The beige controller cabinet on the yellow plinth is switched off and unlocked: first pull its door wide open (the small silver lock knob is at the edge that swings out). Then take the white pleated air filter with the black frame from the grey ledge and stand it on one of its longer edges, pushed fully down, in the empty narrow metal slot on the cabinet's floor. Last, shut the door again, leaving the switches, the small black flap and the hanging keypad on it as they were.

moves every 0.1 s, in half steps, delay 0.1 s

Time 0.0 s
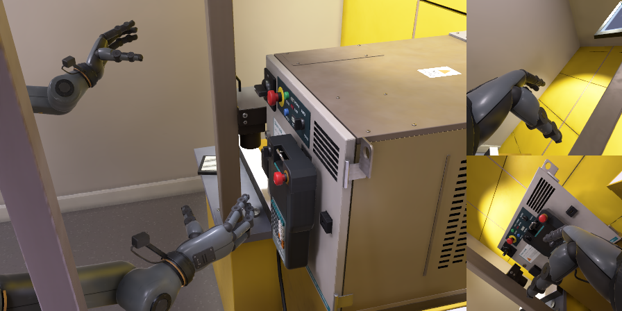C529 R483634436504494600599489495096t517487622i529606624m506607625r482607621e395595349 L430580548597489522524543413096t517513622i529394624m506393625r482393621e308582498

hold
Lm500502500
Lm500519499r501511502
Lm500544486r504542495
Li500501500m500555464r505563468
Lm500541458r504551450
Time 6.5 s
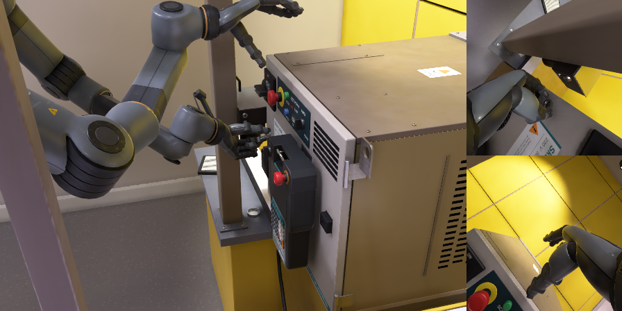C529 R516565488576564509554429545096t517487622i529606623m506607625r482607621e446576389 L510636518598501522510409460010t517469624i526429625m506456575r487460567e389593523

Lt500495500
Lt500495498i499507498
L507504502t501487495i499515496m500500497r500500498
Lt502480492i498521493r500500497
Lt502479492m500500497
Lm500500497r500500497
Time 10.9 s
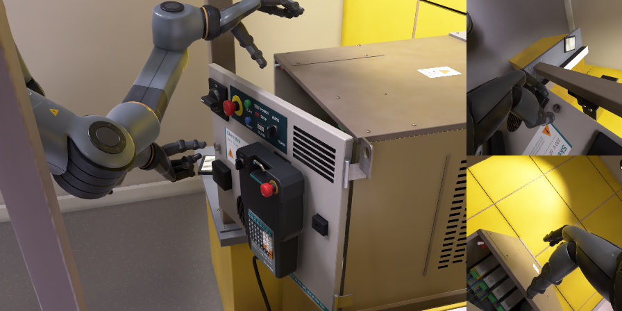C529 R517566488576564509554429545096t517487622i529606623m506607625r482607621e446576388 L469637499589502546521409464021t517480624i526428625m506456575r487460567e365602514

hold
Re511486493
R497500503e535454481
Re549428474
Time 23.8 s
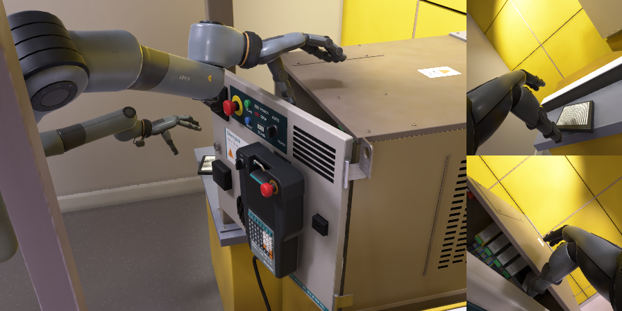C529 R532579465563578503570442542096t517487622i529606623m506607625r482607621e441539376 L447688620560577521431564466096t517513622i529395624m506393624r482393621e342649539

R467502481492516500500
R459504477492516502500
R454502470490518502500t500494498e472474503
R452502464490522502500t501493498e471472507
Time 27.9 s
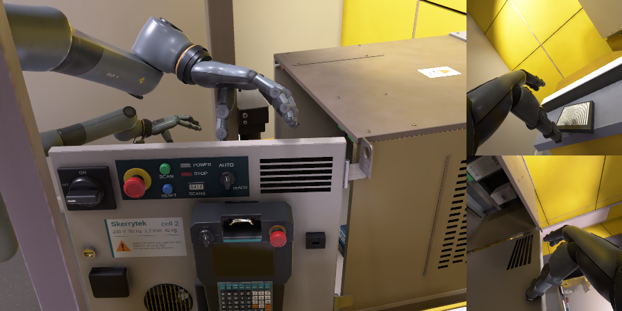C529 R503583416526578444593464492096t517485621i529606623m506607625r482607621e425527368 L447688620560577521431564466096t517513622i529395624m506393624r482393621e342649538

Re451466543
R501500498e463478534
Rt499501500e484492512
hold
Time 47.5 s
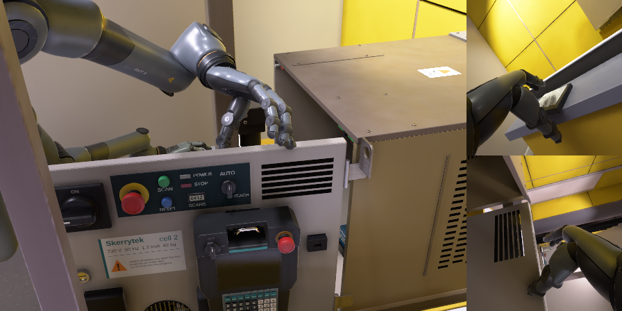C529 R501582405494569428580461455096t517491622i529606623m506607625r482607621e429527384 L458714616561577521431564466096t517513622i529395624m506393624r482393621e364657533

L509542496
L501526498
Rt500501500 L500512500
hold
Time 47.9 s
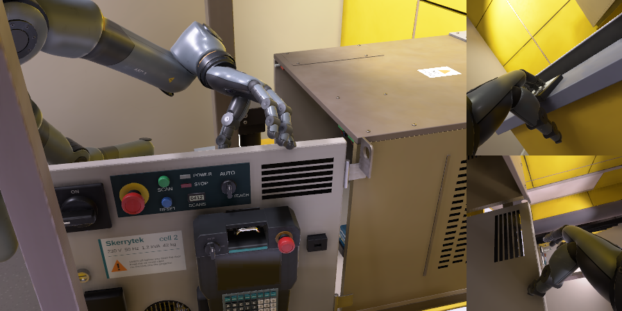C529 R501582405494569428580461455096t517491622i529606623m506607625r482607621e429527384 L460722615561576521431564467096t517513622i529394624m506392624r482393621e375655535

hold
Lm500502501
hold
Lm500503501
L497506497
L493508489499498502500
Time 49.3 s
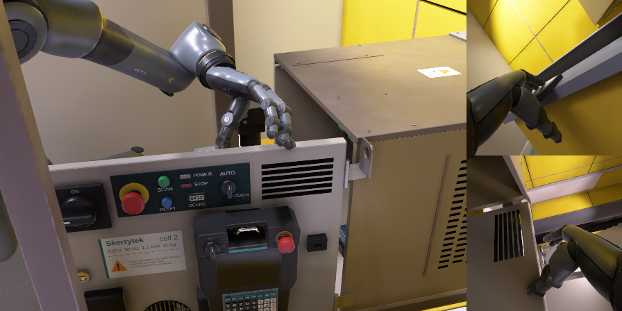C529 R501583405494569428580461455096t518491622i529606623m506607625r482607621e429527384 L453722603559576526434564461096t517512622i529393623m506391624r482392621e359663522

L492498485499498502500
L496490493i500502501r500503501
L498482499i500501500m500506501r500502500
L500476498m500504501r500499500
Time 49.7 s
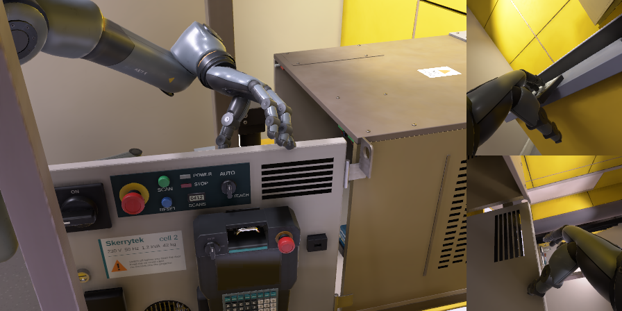C529 R501583405493569428580461455096t517491622i529606623m506607625r482607621e429528384 L451721601558577527434564460096t517513622i529394624m506396625r482395622e353663520

L500482498i500499500m500498500r500498499
L500492498m500495500
Lm500495499
hold
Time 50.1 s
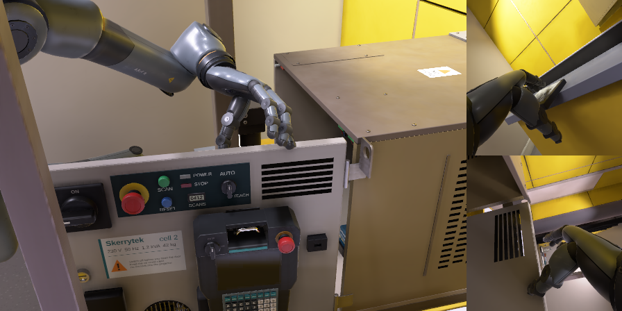C529 R501582405494569428580461455096t517491622i529606623m506607625r482607621e429528384 L451718601558577526434563460096t517513622i529394624m506394625r482393621e350662522

hold
hold
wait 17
L503498503503504495500t500495501i499509501m500505500r501506500
L504494507506506490500
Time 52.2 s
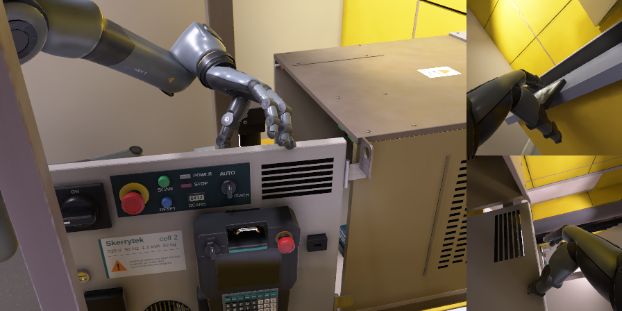C529 R501582405494569428580461455096t517491622i529606623m506607625r482607621e429528384 L451718601558577526434564461096t517513622i529394623m506393624r482394621e350662522

L506492507507508488500i499507501m500505500r500505500
L506494507507508488500t500494501i499506500m500505500r501506500
L506494507505508488500t500493500i499506500m500505500
L506494507505508488500t500493500m500505500r501506500
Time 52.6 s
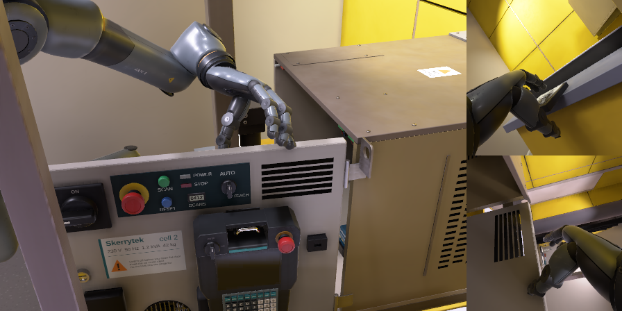C529 R501582405494569428580461455096t517491622i529606623m506607625r482607621e429528384 L453717603566570527438571468086t517505623i528406625m506400624r483402621e357664519

L503496505506508490500t500495500i500505500m500505500r501506500
L503496505508508490500t500494500i499506500m500505500r501506500
L501498506507508488500t500493500m500505500r501505500
L501498506505508488500t500494500i499505500m500505500r500505500
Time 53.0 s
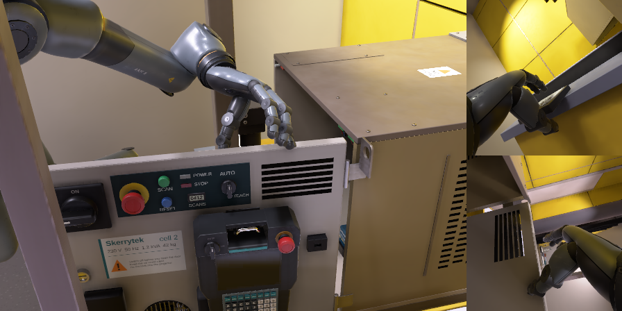C529 R501582405494569428580461455096t517491622i529606623m506607625r482607621e429528384 L454715604573563526442578476071t517497623i527413625m506406624r483409621e363664521

L501500504506508490500t500495500i499505500m500505500r500505500
L501500504506508490500t500495500i500505500m500505500r500505500
L499502502505508488500t500495500i500505500m500505500r500505500
L498498500505508488500t500495500i500505500m500505500r500505500
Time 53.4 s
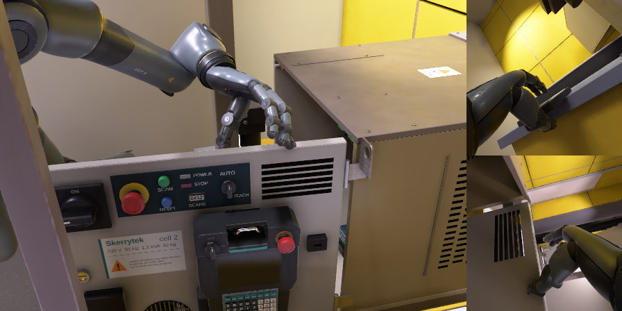C529 R501582405494569428580461455096t517491622i529606623m506607625r482607621e429528384 L454715605580556524447583483058t517491623i527419625m506413624r484415621e369661526

L500482500504506493500t500496500i500505500m500505500r500505500
L502468500t500496500i500505500m500505500r500505500
L501470498t500496500i500505500m500505500r500505500
L500480498t500496500i500505500m500505500r500505500
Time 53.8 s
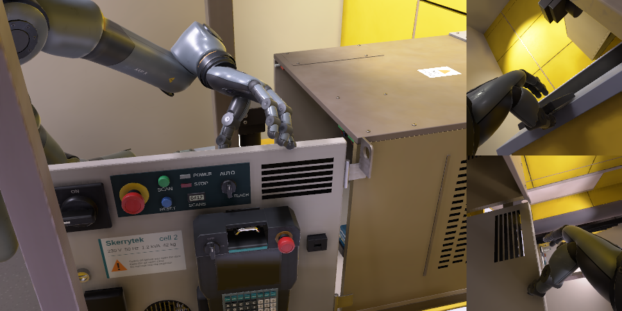C529 R501582405494569428580461455096t517491622i529606623m506607625r482607621e429528384 L454711605583551522450586487047t517486623i526425625m506419624r485422621e370660528

L498484500t500496500i500505500m500505500r500505500
L498486499t500496500i500505500m500505500r500505500
L500486498t500496500i500505500m500505500r500505500
L502486500t500496500i500505500m500505500r500505500
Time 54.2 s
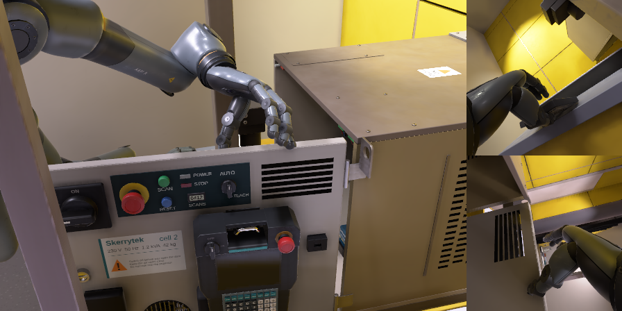C529 R501583405494569428580461455096t517491622i529606623m506607625r482607621e429528384 L454708605583552522450586486037t517481623i525431625m506425624r485428621e367661525

L500486500t500496500i500505500m500505500r500505500
L500486500t500496500i500505500m500505500r500505500
L502486500t500496500i500505500m500505500r500505500
L504486501t500495500i500505500m500505500r500505500
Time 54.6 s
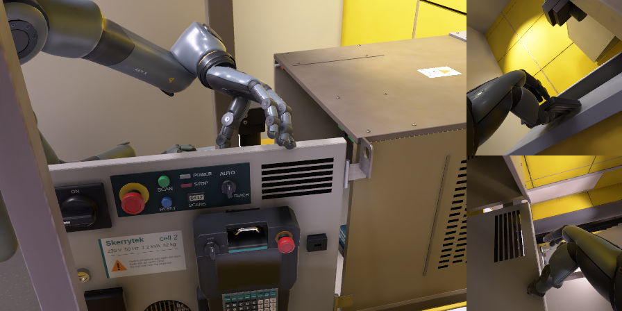C529 R501582405494569428580461455096t518491622i529606623m506607625r482607621e429528384 L454705605583551522450586486026t517477624i525437625m506432624r486434621e365662524

L504488501t500495500i500505500m500505500r500505500
L504488499t500495500i499505500m500505500r500505500
Lt500495500i499505500m500505500r500505500
L500494500t500501500i499506500m500505500r500505500
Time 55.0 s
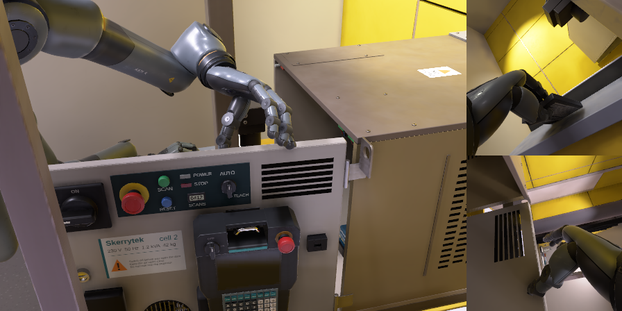C529 R501582405494569428580461455096t517491622i529606623m506607625r482607621e429528384 L455702605583551522450586487015t517472624i524443625m506438624r486440621e365662524

L496488499i500501500m500505500r500505500e485500499
L489474499m500505500r500499500e471502493
L468446496m500505500r500498500e446506482
L454428491m500505500e428504474
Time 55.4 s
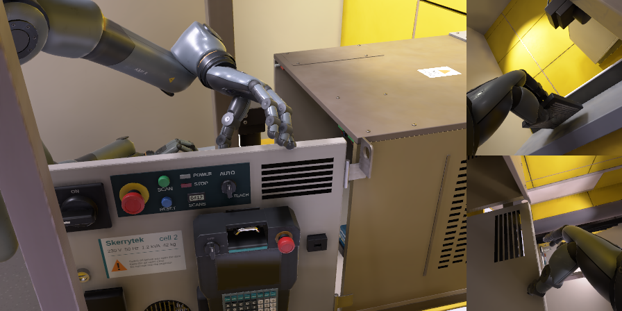C529 R501583405493569428580461455096t517491622i529606623m506607625r482607621e429528384 L453698605583552522450586486013t517475624i524445625m506444625r487443621e362663523

L467450490t500491498i500505498m500501499r500501500
L488482495t501479495i499512496m500503498r500503499
Lt503469489i499517492m500505496r500504498
L502500501t504468488i499518492m500508496r500504498
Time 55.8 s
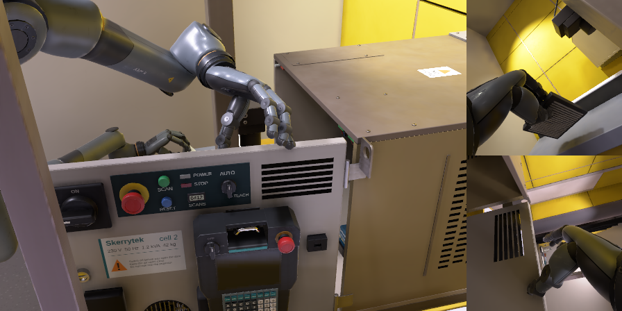C529 R501582405494569428580461455096t518491622i529606623m506607625r482607621e429528384 L448690603583552522450586486010t516472624i524446625m506445625r487443621e351663519

Lt505468487i498520491m500510495r500503499
Lt505468488
Lm500509496
L500496500
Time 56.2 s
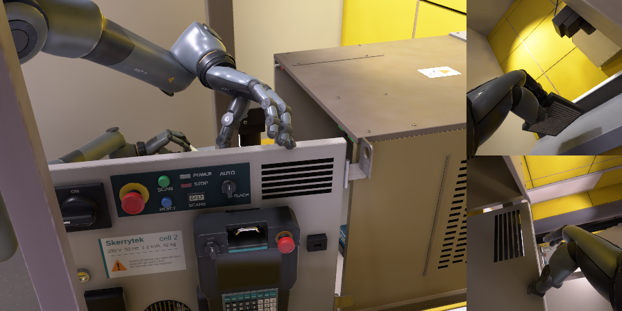C529 R501582405494569428580461455096t518491622i529606623m506607625r482607621e429528384 L448690603583551522450586486008t516471624i524447625m506446624r487445620e352663519

hold
hold
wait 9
Lt506468487
hold
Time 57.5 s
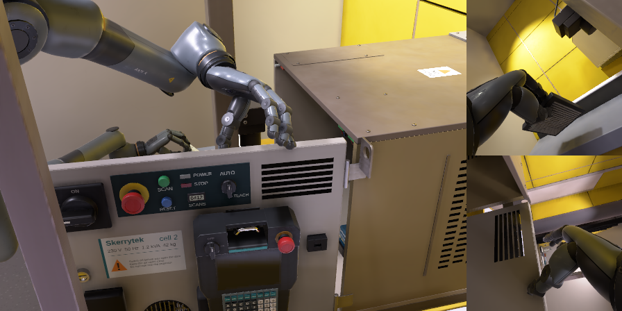C529 R501582405494569428580461455096t518491622i529606623m506607625r482607621e429528384 L448689603583551522450586486008t516471624i524447625m506446624r487445620e352663519

hold
hold
hold
hold
hold
Rt499501500
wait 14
Rt498501500
hold
hold
hold
Lt507468487m500508496r500501500
hold
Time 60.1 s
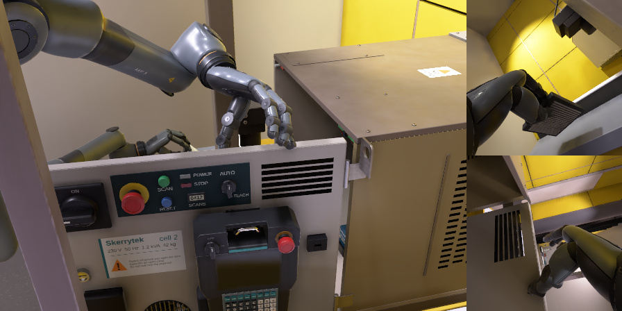C529 R501583405494569428580461455096t517491622i529606623m506607625r482607621e429528384 L448689603583551522450586486008t517471624i524447625m506446624r487445620e352663519

Rt499501501
hold
hold
hold
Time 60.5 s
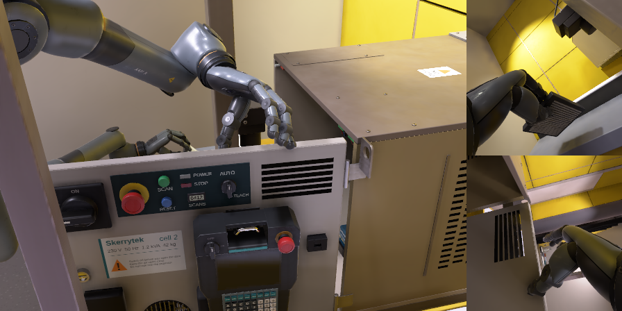C529 R501582405494569428580461455096t517491622i529606623m506607625r482607621e429528384 L448689603583551522450586486008t518471624i524446625m506446624r487445620e352663519

R500500498
Rt500501500
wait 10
Lt505468487i498521490
hold
hold
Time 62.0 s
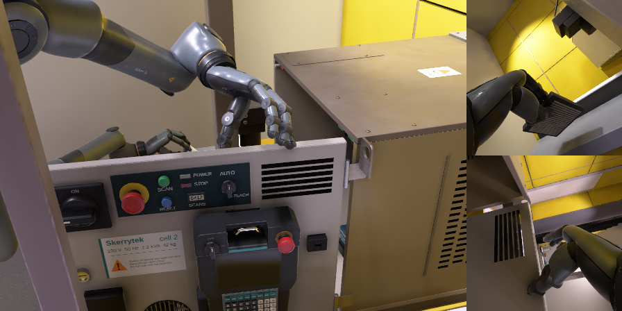C529 R501582405494569428580461455096t517491622i529606623m506607625r482607621e429528384 L448689603583551522450586486008t517471624i524446625m506446624r487445620e352663519

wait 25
Lt505468487m500507497
hold
hold
hold
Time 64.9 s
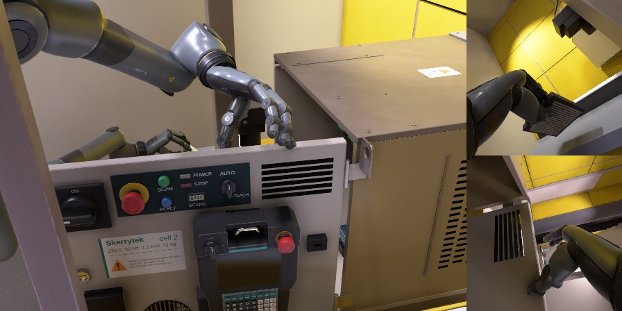C529 R501582405494569428580461455096t517491622i529606623m506607625r482607621e429528384 L448689603583551522450586486008t517471624i524446625m506446624r487445621e352663519

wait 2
L487478489494510510500
L480454476491522521500
L487440454490526525500
L500436432491524523500
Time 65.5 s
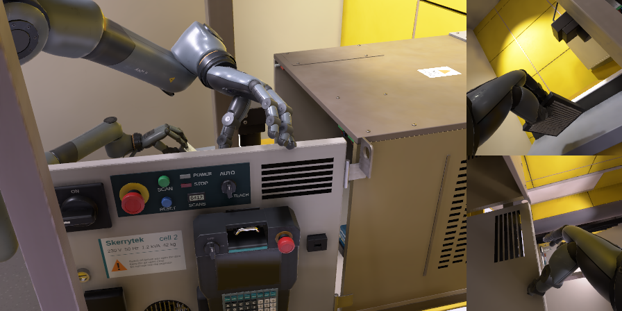C529 R501582405493569428580461455096t518491622i529606623m506607625r482607621e429528384 L445683600579560512441580488008t517471624i524446625m506446624r487445621e344660522

L512438417493522520500e427450530
L519442409497520519500
L522450404496520517500
L525456401496518517500
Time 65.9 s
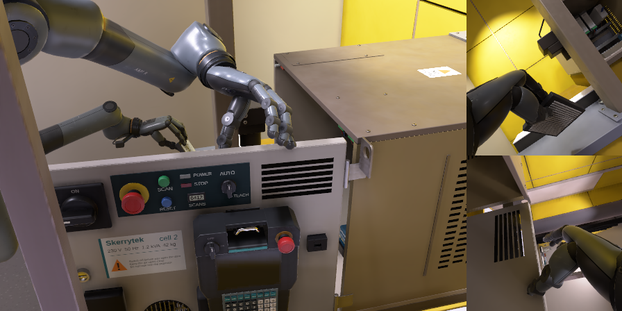C529 R501582405493569428580461455096t518491622i529606623m506607625r482607621e429528384 L448671581569572497428569495008t517471624i524446625m506446624r487445621e328649529

L527464399497518519500
L524470397495520520500e487440547
L522480396493520522500e501446547
L521488394494522526500
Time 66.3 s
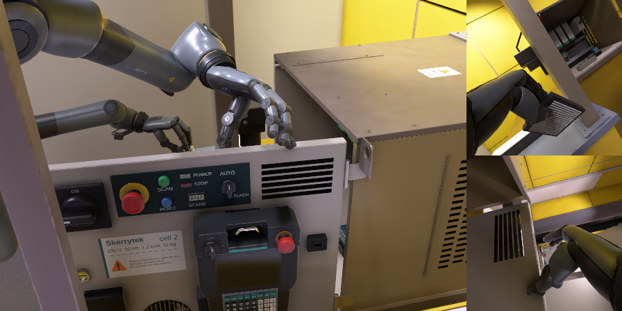C529 R501582405494569428580461455096t518491622i529606623m506607625r482607621e429528384 L453664558556582485418557504008t517471624i524446625m506446624r487445621e322637538

L519496394494522526500
L519500394493524529500
L524500395493522529500
Rt499501500 L530496396494520526500
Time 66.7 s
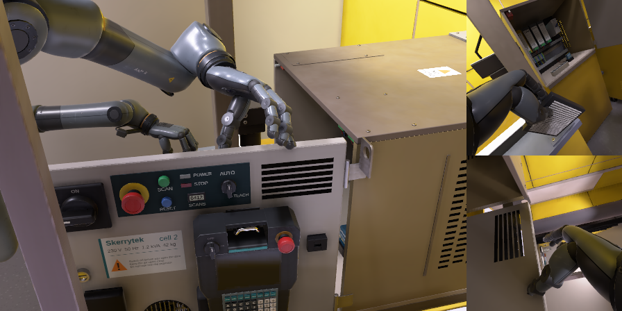C529 R501582405494569428580461455096t518491622i529606623m506607625r482607621e429528384 L456664535534590473409539517008t517471624i524446625m506446624r487445621e328630547

L539490400499516523500
L548482404503512520500
Rt499501500 L556472410506508515500
L564464418508502508500
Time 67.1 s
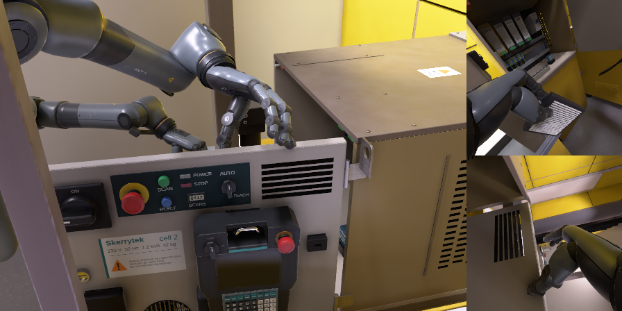C529 R501582405494569428580461455096t517491622i529606623m506607625r482607621e429528384 L465662513515594470406523527008t517471624i524446625m506446624r487445621e346629555

L572458425511496503500
L576454432515492501500
L580450439517490496500
L583450445519486493500
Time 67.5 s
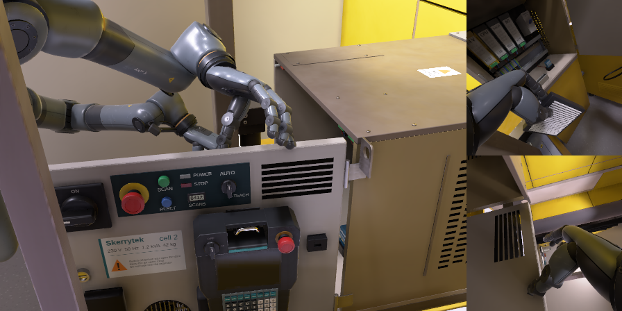C529 R501582405494569428580461455096t517491622i529606623m506607625r482607621e429528384 L481653498512597480405517525008t517471624i524446625m506446624r487445621e371633555

L587452450518482491500
L590456455520480491500
L595462460522478490500
L597470468524476488500
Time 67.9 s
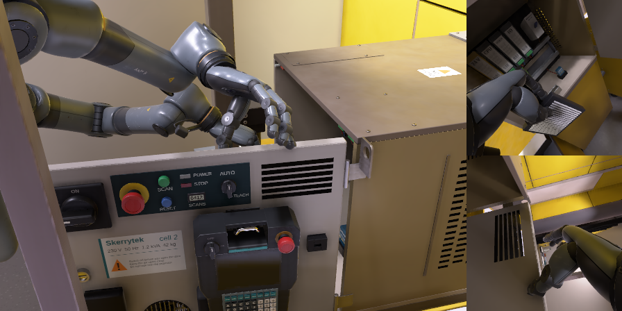C529 R501582405494569428580461455096t517491622i529606623m506607625r482607621e429528384 L501643489519598498403519515008t517471624i524446625m506446624r487445621e398633547

L597482474524472488500
L593494483522472488500
L591508492522470488500
L584518498520472491500
